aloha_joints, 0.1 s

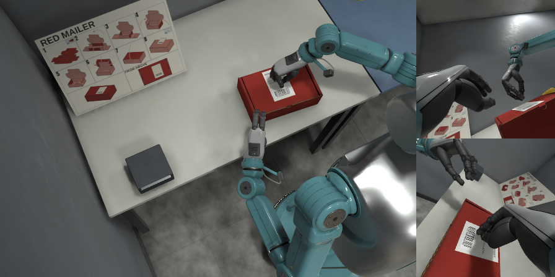R joints 57 10 -55 85 59 -72 -13, 489 52 889, -8 3 -100, 35 94 0, 0, tips 13 47 119, 25 47 125, 3 51 125. L joints -24 13 4 118 140 -32 -111, 396 181 921, 75 -56 -35, -41 3 -91, 14, tips 16 -32 125, 21 -61 125, 5 -61 125. Torso joints 302. Base. Camera 10 546 2122, 31 -15 -94, -43 -90 0
[-0.413, 0.228, 0.073, 2.055, 2.438, -0.566, -1.939, 0.15, 0.016, -0.032, 0.125, 0.021, -0.061, 0.125, 0.005, -0.061, 0.125, 1.004, 0.171, -0.954, 1.475, 1.030, -1.254, -0.225, 0.00, 0.013, 0.047, 0.119, 0.025, 0.047, 0.125, 0.003, 0.051, 0.125, 0.302, 0.000, 0.000, 0.000]

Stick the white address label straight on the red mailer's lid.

[-0.412, 0.227, 0.073, 2.053, 2.438, -0.566, -1.939, 0.14, 0.016, -0.032, 0.124, 0.021, -0.062, 0.125, 0.005, -0.061, 0.125, 0.965, 0.188, -0.970, 1.537, 1.000, -1.250, -0.186, 0.00, 0.013, 0.038, 0.123, 0.023, 0.052, 0.126, 0.004, 0.051, 0.126, 0.302, 0.000, 0.000, 0.000]
